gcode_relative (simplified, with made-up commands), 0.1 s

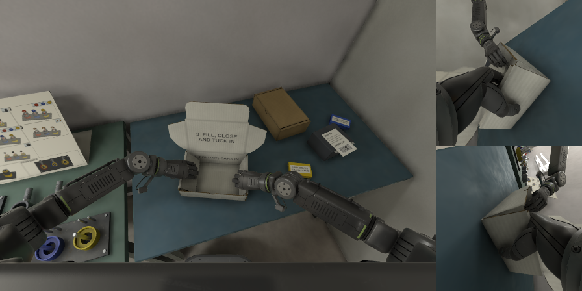R 413 -92 22, 48 12 -87, -3 99 12, 22, tips 13 20 105, 17 54 105, 3 56 105, -10 50 103, -24 51 92. L 432 116 41, 32 -23 -92, 16 97 -19, 39, tips 12 -16 104, 17 -68 105, 3 -69 105, -10 -66 102, -23 -67 92. Base. Head 0 56. Camera 121 1 704, 56 0 -83, 0 -100 0

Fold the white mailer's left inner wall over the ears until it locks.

T1 G91 G1 X0.0 Y0.0 Z0.0 A0.0 B0.0 C0.0 S20.1
T2 G91 G1 X-0.9 Y1.7 Z-2.8 A0.7 B-0.2 C-0.1 S24.0
T2 M100 (thumb) 0.0 -1.7 -0.1
T2 M100 (index) 0.0 2.0 0.0
T2 M100 (middle) 0.0 1.5 -1.0
T2 M100 (ring) 0.0 1.6 0.0
T2 M100 (little) 0.0 1.0 0.0
